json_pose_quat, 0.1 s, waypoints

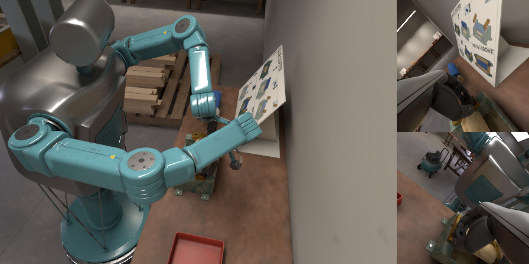R 505 -92 114, 0 0 -100, -99 14 0, 25, tips 16 26 125, 24 65 125, 6 66 125. L 504 83 115, -1 0 -100, -2 -100 0, 24, tips 17 -28 124, 24 -69 125, 5 -66 125. Base. Camera 581 -613 767, -13 72 -68, 98 19 2
{"right": {"position": [0.505, -0.092, 0.114], "rotation": [0.001, -0.657, 0.754, 0.000], "gripper": 0.025, "thumb": [0.016, 0.026, 0.125], "index": [0.024, 0.065, 0.125], "middle": [0.006, 0.066, 0.125]}, "left": {"position": [0.504, 0.083, 0.115], "rotation": [0.002, 1.000, -0.008, -0.005], "gripper": 0.024, "thumb": [0.017, -0.028, 0.124], "index": [0.024, -0.069, 0.125], "middle": [0.005, -0.066, 0.125]}, "base": [0.000, 0.000, 0.000]}

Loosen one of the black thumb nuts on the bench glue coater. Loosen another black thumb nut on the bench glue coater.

{"right": {"position": [0.506, -0.092, 0.114], "rotation": [0.001, -0.536, 0.844, -0.002], "gripper": 0.027, "thumb": [0.016, 0.024, 0.125], "index": [0.024, 0.066, 0.126], "middle": [0.006, 0.068, 0.125]}, "left": {"position": [0.505, 0.082, 0.115], "rotation": [0.004, 0.987, -0.159, -0.001], "gripper": 0.026, "thumb": [0.017, -0.026, 0.124], "index": [0.024, -0.070, 0.125], "middle": [0.005, -0.067, 0.125]}, "base": [0.000, 0.000, -0.001]}
